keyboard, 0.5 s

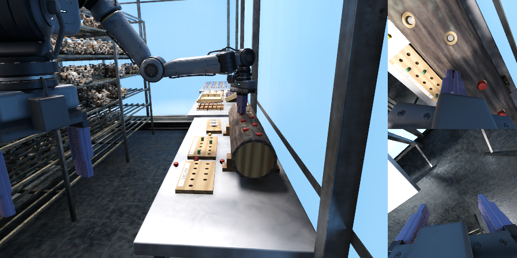R -193 150 292, 0 100 0, -50 0 -86, 94. L 189 218 1018, -3 100 -2, 61 1 -79, 2. Base. Camera 381, -1 28 96, 100 4 0

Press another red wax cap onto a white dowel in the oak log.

L> a16 r9 s42 i7 e22 l15 z32
